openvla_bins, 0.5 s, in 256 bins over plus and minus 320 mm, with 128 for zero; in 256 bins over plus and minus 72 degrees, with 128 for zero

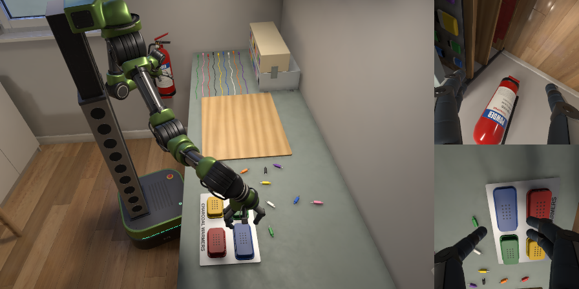R 88 257 937, 4 75 66, -100 6 0, 65, tips 0 -41 145, 12 40 146, -12 40 146. L -376 -427 1932, 23 35 91, -87 49 3, 126, tips 0 75 145, 12 -74 147, -12 -74 147. Base. Camera 1813, -6 -74 -67

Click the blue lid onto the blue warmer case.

128 125 125 128 128 128 131 128 128 128 128 128 128 128 128 128 128 128 128 128 128 128 255 128 128 128 128 128 128 128 128 128 128 128 128
